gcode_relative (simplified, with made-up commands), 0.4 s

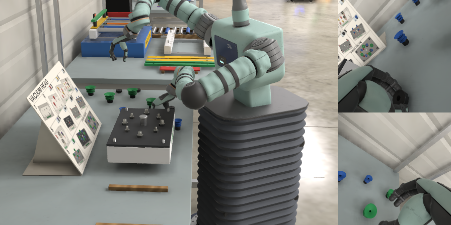R 470 -289 217, 0 0 -100, 64 -77 0, 37, tips 13 15 104, 20 64 105, 5 64 105. L 377 -50 18, 0 0 -100, -100 9 0, 23, tips 13 -22 104, 20 -58 105, 5 -58 105. Base. Camera 1005 1622 750, -35 -86 -37, -93 37 0

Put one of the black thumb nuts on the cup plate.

T1 G91 G1 X0.0 Y0.0 Z0.0 A0.0 B0.0 C0.0 S37.6
T2 G91 G1 X3.4 Y4.8 Z46.1 A0.1 B0.0 C4.3 S8.2
T2 M100 (thumb) -0.8 -2.2 -0.8
T2 M100 (index) 0.6 1.0 -0.7
T2 M100 (middle) 0.0 1.1 0.2
